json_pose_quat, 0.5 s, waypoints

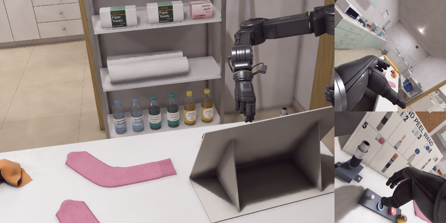R 535 -88 924, 7 3 -100, 38 92 6, 30, tips 13 17 105, 20 59 106, 5 60 105, -8 34 56, -18 33 50. L 510 233 1182, 38 -92 0, -92 -38 5, 81, tips 13 10 103, 18 -89 104, 3 -89 105, -11 -90 102, -24 -88 86. Camera 1203 842 1613, -33 -80 -50, -91 41 -6
{"right": {"position": [0.535, -0.088, 0.924], "rotation": [0.031, 0.194, 0.980, 0.022], "gripper": 0.030, "thumb": [0.013, 0.017, 0.105], "index": [0.020, 0.059, 0.106], "middle": [0.005, 0.060, 0.105], "ring": [-0.008, 0.034, 0.056], "little": [-0.018, 0.033, 0.050]}, "left": {"position": [0.510, 0.233, 1.182], "rotation": [0.409, 0.597, -0.377, 0.578], "gripper": 0.081, "thumb": [0.013, 0.010, 0.103], "index": [0.018, -0.089, 0.104], "middle": [0.003, -0.089, 0.105], "ring": [-0.011, -0.090, 0.102], "little": [-0.024, -0.088, 0.086]}}

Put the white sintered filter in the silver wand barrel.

{"right": {"position": [0.531, -0.089, 0.888], "rotation": [0.002, 0.155, 0.988, -0.001], "gripper": 0.021, "thumb": [0.012, 0.020, 0.104], "index": [0.020, 0.058, 0.106], "middle": [0.005, 0.058, 0.105], "ring": [-0.009, 0.034, 0.056], "little": [-0.018, 0.033, 0.051]}, "left": {"position": [0.510, 0.232, 1.182]}}
